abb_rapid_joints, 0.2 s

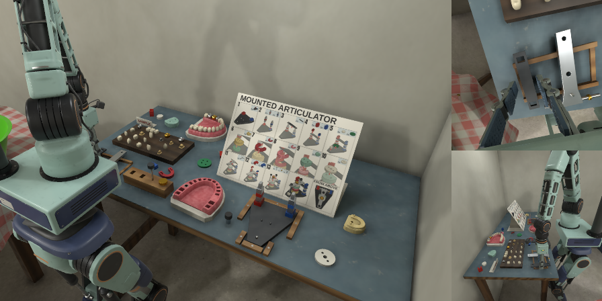R joints -48 28 -4 139 8 13 31, 257 215 878, 0 0 -100, 9 -100 0, 43. Torso joints 416. Base. Camera -412 -714 1586, 73 39 -56, 48 -88 1
MoveAbsJ [-47.6,28.3,-4.2,138.8,8.0,13.1,31.0], vmax, fine, tool0;
g_MoveTo 43.0;
Set_torso [415.5];
Set_base [0.0,0.0,0.0];

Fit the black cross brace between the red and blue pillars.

MoveAbsJ [-46.9,29.9,-3.6,138.9,8.3,11.2,30.5], vmax, fine, tool0;
Set_base [-0.1,-0.2,0.0];
